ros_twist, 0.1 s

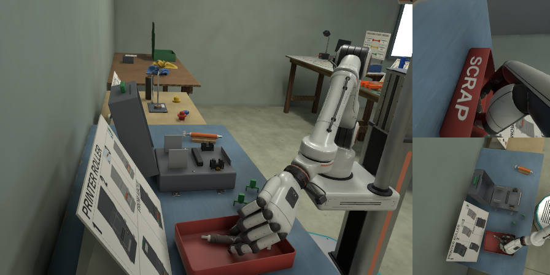R 584 557 22, 74 -15 -65, 19 98 -1, 21, tips 21 37 177, 21 97 178, 9 62 96, -14 57 87, -32 58 77. Camera 756 1184 527, -12 -92 -37, -99 10 7

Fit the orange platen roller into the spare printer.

twist: {linear: {x: 0.000, y: 0.000, z: 0.000}, angular: {x: 0.00, y: 0.00, z: 0.00}}
gripper: {position: 0.019}
thumb: {thumb_x: 0.000, thumb_y: 0.000, thumb_z: 0.000}
index: {index_x: 0.000, index_y: 0.000, index_z: 0.000}
middle: {middle_x: 0.000, middle_y: -0.013, middle_z: 0.023}
ring: {ring_x: 0.001, ring_y: -0.004, ring_z: 0.014}
little: {little_x: 0.000, little_y: 0.000, little_z: 0.000}
